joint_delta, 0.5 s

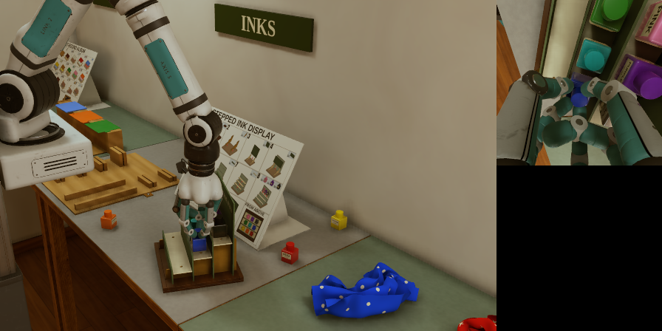R joints 49 29 125 2 31 7, 328 -298 986, -4 7 -100, 54 -84 -8, 24, tips 0 -25 146, 16 -5 148, -12 -17 93, -8 12 148, -15 -5 146. Torso joints 823. Base. Camera -229 -1285 1617, 53 75 -38, 82 -58 0

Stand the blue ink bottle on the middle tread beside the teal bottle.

R501499500500500499504t500500500i506498500m500500500r496505500l494498500 B500500500
